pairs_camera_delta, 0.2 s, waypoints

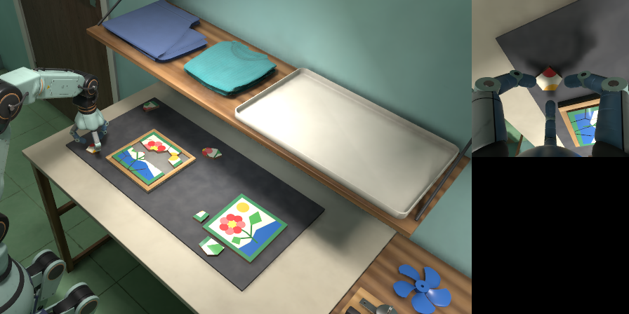R -498 -49 1651, -7 72 69, 100 7 4, 49, tips 0 -32 133, 28 16 133, -28 17 133. Base. Camera 1178, 7 -72 -69

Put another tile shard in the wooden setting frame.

position x=+1 y=+0 z=+2 rotation rx=-0.1 ry=+0.0 rz=+0.0 grip=+1 thumb thumb_x=+0 thumb_y=+0 thumb_z=+0 index index_x=+0 index_y=+0 index_z=+0 middle middle_x=-1 middle_y=+0 middle_z=+1 | base forward=-5 left=-1 turn_left=+0.0
